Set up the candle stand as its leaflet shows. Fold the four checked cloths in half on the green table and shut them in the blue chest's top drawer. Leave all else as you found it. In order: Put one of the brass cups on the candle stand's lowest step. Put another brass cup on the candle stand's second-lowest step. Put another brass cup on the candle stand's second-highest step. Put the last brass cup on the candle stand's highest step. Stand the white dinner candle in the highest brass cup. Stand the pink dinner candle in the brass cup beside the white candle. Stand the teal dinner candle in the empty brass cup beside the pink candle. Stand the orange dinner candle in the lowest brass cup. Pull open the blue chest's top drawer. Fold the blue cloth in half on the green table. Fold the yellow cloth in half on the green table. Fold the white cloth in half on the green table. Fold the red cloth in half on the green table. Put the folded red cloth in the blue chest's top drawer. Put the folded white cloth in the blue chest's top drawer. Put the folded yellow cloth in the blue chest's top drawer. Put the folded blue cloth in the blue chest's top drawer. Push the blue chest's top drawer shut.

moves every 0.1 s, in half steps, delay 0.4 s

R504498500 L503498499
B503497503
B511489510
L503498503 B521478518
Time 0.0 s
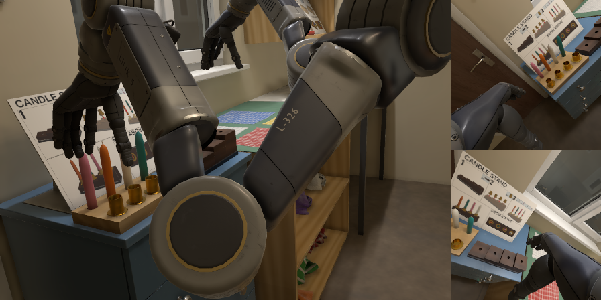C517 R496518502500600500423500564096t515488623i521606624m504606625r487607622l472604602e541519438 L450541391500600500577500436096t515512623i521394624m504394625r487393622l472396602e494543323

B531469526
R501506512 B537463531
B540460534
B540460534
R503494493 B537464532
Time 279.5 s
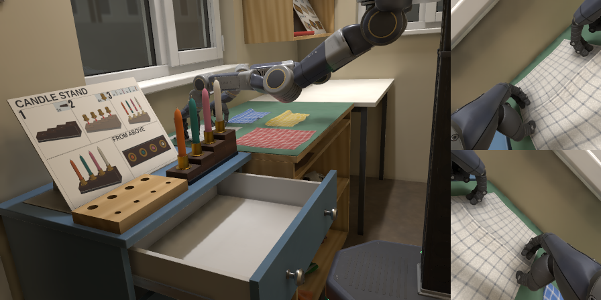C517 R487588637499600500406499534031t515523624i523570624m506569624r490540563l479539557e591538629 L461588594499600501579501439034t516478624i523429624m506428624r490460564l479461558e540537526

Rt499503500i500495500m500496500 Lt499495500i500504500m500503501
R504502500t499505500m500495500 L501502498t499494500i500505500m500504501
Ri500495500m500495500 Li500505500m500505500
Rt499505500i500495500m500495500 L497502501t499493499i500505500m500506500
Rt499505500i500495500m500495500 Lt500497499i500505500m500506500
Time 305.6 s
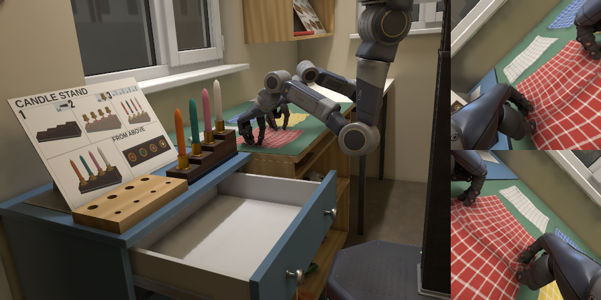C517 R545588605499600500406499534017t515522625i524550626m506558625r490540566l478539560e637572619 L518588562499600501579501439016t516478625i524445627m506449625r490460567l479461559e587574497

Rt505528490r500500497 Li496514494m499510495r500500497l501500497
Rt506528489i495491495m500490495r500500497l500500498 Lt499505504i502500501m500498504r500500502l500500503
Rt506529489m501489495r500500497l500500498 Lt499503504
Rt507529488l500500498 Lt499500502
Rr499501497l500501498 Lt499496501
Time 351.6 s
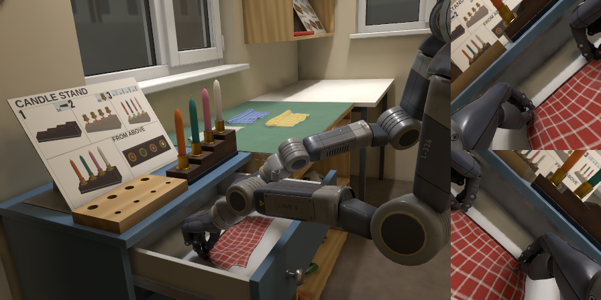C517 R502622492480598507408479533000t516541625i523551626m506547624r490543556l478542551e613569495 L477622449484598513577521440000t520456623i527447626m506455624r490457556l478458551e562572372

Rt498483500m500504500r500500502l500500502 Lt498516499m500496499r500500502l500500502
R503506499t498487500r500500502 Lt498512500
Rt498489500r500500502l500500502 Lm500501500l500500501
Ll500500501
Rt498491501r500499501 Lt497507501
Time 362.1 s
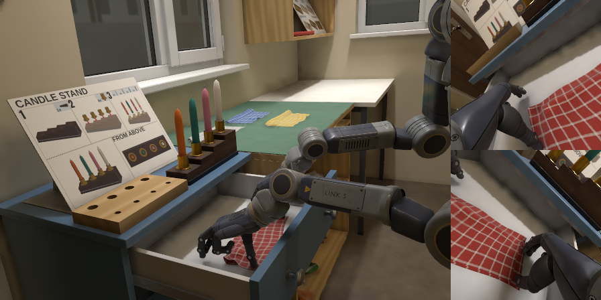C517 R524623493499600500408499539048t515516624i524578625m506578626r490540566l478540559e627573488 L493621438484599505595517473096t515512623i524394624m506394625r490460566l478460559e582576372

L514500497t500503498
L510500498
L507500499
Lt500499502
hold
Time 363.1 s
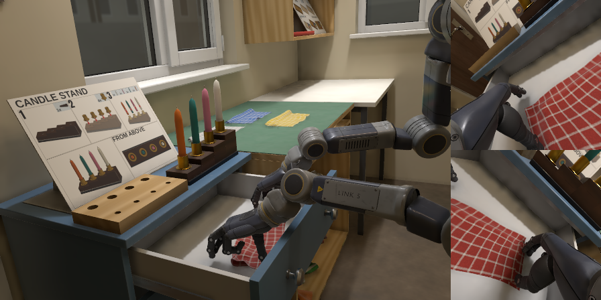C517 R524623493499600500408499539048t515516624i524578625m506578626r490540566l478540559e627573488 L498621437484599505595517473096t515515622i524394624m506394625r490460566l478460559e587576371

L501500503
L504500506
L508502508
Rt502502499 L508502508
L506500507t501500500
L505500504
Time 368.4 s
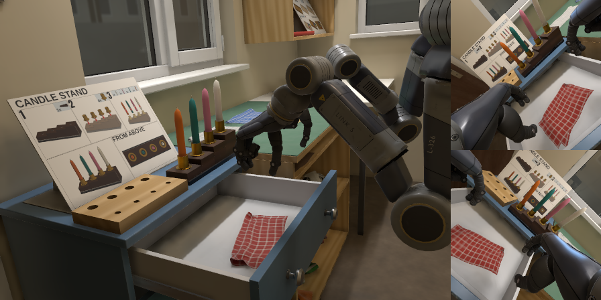C517 R538570489494600503406493534047t515516624i524578625m506578626r490540566l478540559e620570512 L514570444494600504578507438047t515484624i523422625m506422625r490460566l478460559e575575388

B521436500
B522435500
B522434501
R500500500 B521435501
B520437500
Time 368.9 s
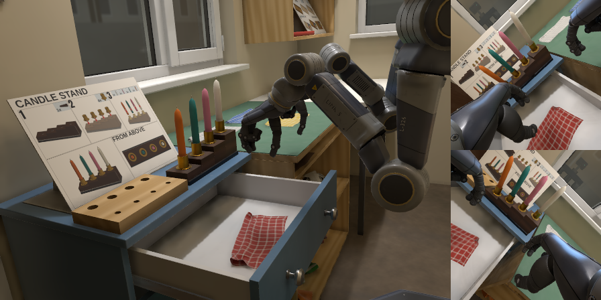C517 R543570524494600503406493534047t515516624i524578625m506578626r490540566l478540559e624570546 L518570480495600504579507439047t515484624i523422625m506422625r490460566l478460559e579575421

B519440500
B519443500
B517448500
B515453501
B514459501
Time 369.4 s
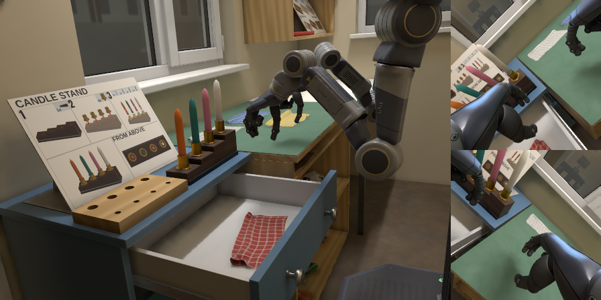C517 R547570558494600503406493534047t515516624i524578625m506578626r490540566l478540559e629570583 L523570514494600504579507439047t515484624i523422625m506422625r490460566l478460559e584575459

B512466500
B509473500
B506480500
B504487500
hold
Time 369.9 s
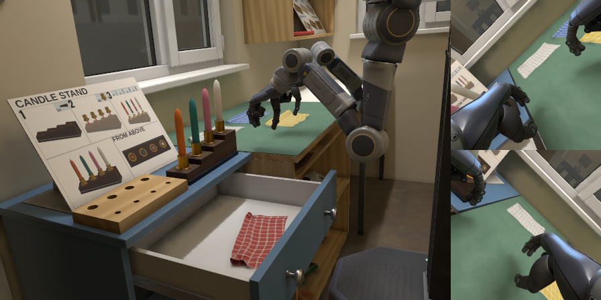C517 R552570591493600502406493534047t515516624i524578625m506578626r490540566l478540559e632570612 L528570546494600504579507439047t515484624i523422625m506422625r490460566l478460559e588575488

hold
hold
R492500503 L492500503
R484500512 L484500512
R467502520501500503500 L467500520501500503500
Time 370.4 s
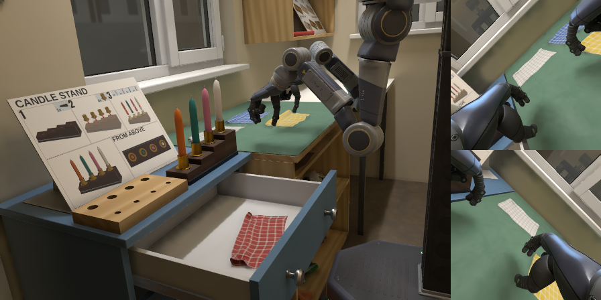C517 R553570601493600502406493534047t515516624i524578625m506578626r490540566l478540559e634570622 L529570556494600504579507439047t515484624i523422625m506422625r490460566l478460559e590575498

R450502528500500504500 L450502528503500503500
R439502534500500504500 L436504535503500503500
R430502539502500505500 L430504539503500503500
R427504542502500505500e466474529 L428504540505500504500
R427504542502500505500e464472528 L427502542505500504500
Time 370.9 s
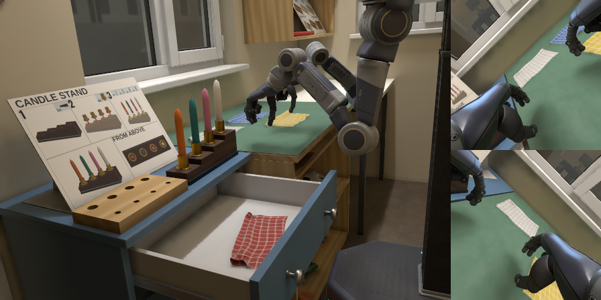C517 R550570602493600503406493534047t515516624i524578625m506578626r490540566l478540559e631568624 L526570558494600504579507439047t515484624i523422625m506422625r490460566l478460559e585574498

R428502540502500505500e464474522 L427502542504500506500
R427502542501502507500e464474517 L427502542504500506500
R427506542501500507500e466472513 L427506542505500504500
R427508542502500505500e465472511 L427510542505500504500
R430514539502500505500e464474506 L428516540504500506500
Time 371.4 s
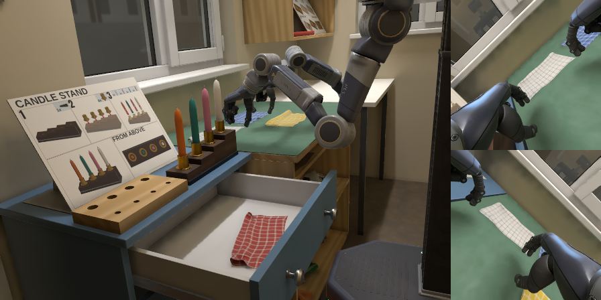C517 R529572614490599504406489533047t515516624i524578625m506578626r490540566l478540559e622562631 L505572569491599507578511439047t515485624i523422625m506422625r490460566l478460559e570568500

R433520538501500507500e468476503 L431520538504500506500
R439524534501500507500 L439522534504500506500
R448520530502500505500 L448520530
R464514522 L463514519503500503500
R480508511501500503500 L480508511
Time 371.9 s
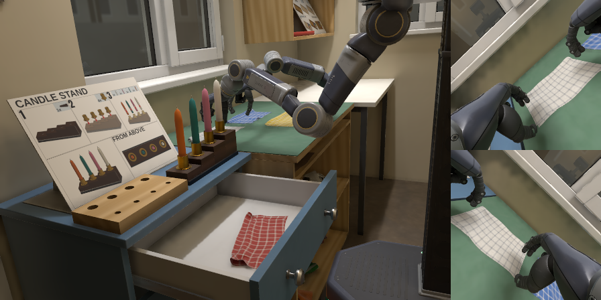C517 R508574626486599506407485534047t515516624i524578625m506578626r490540566l478540559e612554634 L484574581488599510578515439047t515485624i523422625m506422625r490460566l478460560e557560506

R494502504 L494504504
R500500500
hold
hold
hold
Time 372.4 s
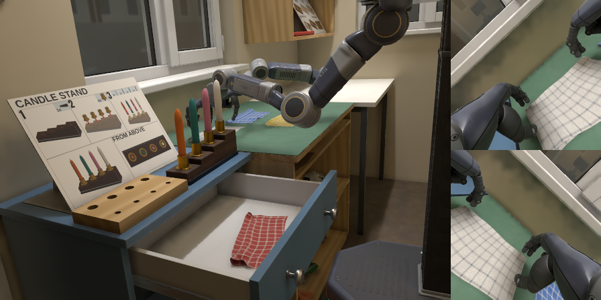C517 R495579633483598506407482533047t515516624i524578625m506578626r490540566l478540559e605549634 L471579589486598512577519439047t515485624i523422625m506422625r490460566l478460560e551554512

hold
L502498501
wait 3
R503504499501500503500 L503502499
R503510497 L503508499501500503500
R504514495501500503500 L504516500
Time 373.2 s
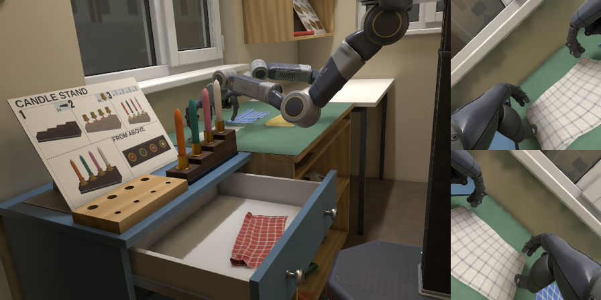C517 R495579633482598506408481533047t515516624i524578625m506578626r490540566l478540559e605549634 L471579589485598512577519439047t515485624i523422625m506422625r490460566l478460559e551554512

R504516495501500503500 L504518500503500503500
R504518495501500503500 L504520500503500503500
R504518495501500503500 L503518497
R503516497501500503500 L503516497
R503512499 L503512499
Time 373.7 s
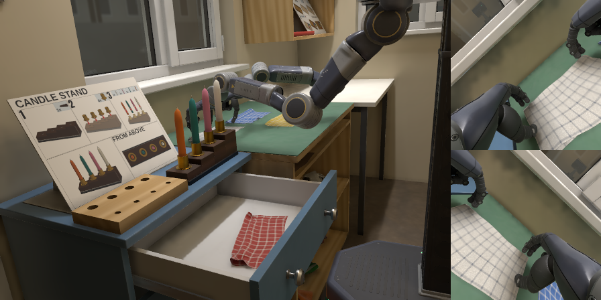C517 R496582632481598507408479533047t515516624i524578625m506578626r490540566l478540559e606551633 L471582589484598513577520440047t515485624i523422625m506422625r490460566l478460559e552555511

R503506499
hold
R503502499 L504502500
R505500498 L508500497
R509500495 L511500494
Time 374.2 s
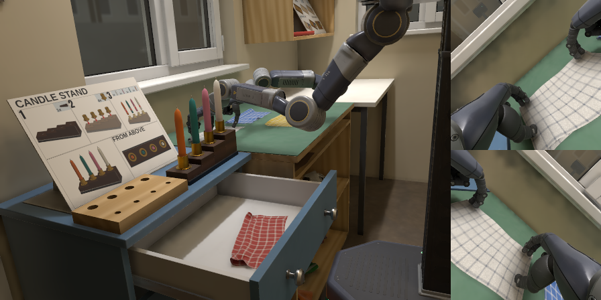C517 R496586632479597508408477533047t515516624i524578625m506578626r490540566l478540559e608553632 L471586589483598514577522440047t515485624i523422625m506422625r490460566l478460560e554557511

R511500494 L514500493
R513500495t500498501 L517500492t500501500
R513500495 L517500492
R511500494t500497501 L516500494
R511500494t500496500 L514500493
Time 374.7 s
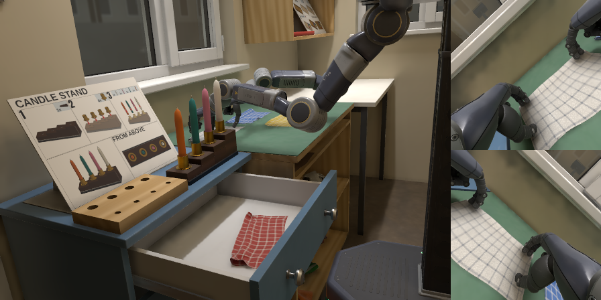C517 R497586631479597508408478533046t515517624i524578625m506578626r490540566l478540559e609554632 L473586588483598514577522440046t515483624i523422625m506422625r490460566l478460559e555558510

R509502495 L511500494t500502500
R506502496t500496500 L508500497
R506500496t500495500 L505500498t500503500
hold
hold
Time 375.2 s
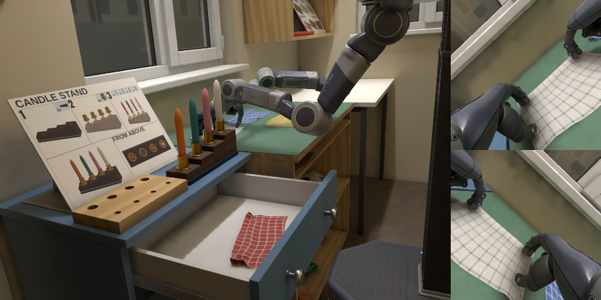C517 R500586630479597508408477533046t515517625i524578625m506578626r490540566l478540559e611556631 L477586586483598514577522440046t515483624i523422625m506422625r490460566l478460559e558561508

Lt500503501
R500500500t500501500i500496500m500496500 L502498501t500498501i500503500m500503500
R500492500t500506500i499497500m500496499 L502490501t501494500r500500499
R497482501t500503500i500497500m500497500 L497482501t500498500m500503500
R491474505499500497500t501507499i500497500m500496499e482480512 L491474505500500500500t501492498i500504499m500504499l500500499
R486472507498500495500t501515497i499492499m500492498r500500497l501500498e472470514 L488472508497500497500t500501500i500501500m500501500l500501500
R482482512498500490500t500499500i500501500m500501500r500500501l500499501 L480482511493500490500
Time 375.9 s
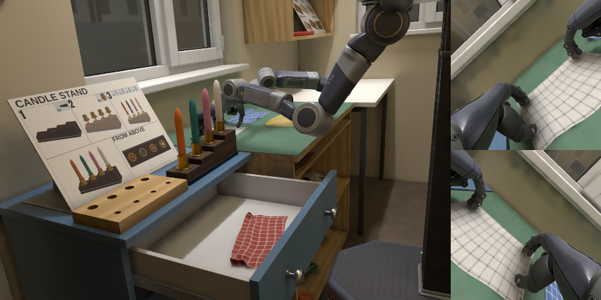C517 R500586629479597508408478533046t515516624i524577625m506577626r490540566l478540559e612556631 L477586586483598514577522440045t515483625i523423625m506423625r490460566l478460559e558561508

R479492513495500487500r500500501 L475492513490500487500r500500501
R477496514494500484500l500500501 L475496513490500487500m500499500
R477496514494500484500 L475496513490500489500
R477498512494500484500 L475498513490500489500
R477498512496500485500 L475498513490500487500
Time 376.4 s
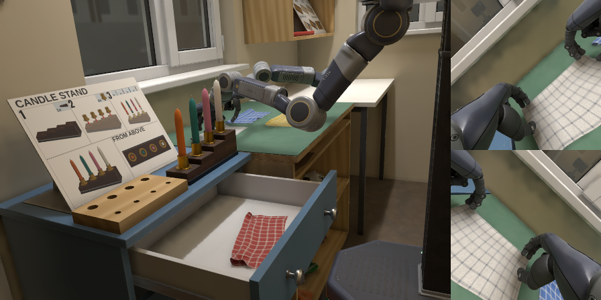C517 R497581631484598506407482533027t516528623i523570625m506570624r490540564l479539558e606551634 L474581588486598511577517439038t515479624i523426625m506427625r490460566l478461559e553556511

R477498512496500485500 L475498511489500486500
R481500509495500487500 L480500511490500489500
R489504506497500492500 L490504509494498493500
R497508503499500497500 L497510503
R502506501 L500506500500500500500
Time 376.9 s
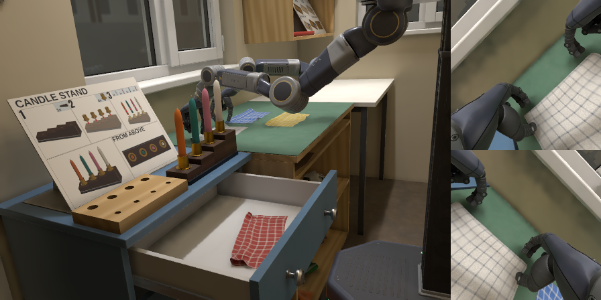C517 R491581635499600501406499534040t515520624i524575625m506574625r490540566l479539559e594539632 L467581591499600501579501438040t515481624i523426625m506426625r490460566l478461560e543543521

hold
L503498499
hold
R502500501
R503502499 L503500499
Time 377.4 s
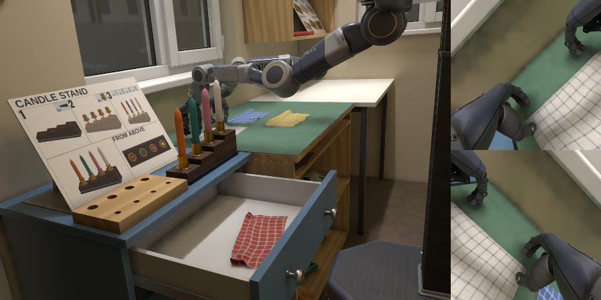C517 R488583636507600498406507534040t515520624i524575625m506574625r490540566l479539559e588533628 L464583593506600496579493439040t515481624i523426625m506426625r490460566l478461560e540533528

R503502499 L503504499
R503506499 L503506499
R503510497 L503508499
R505512498 L501510498
R504512500 L502510496
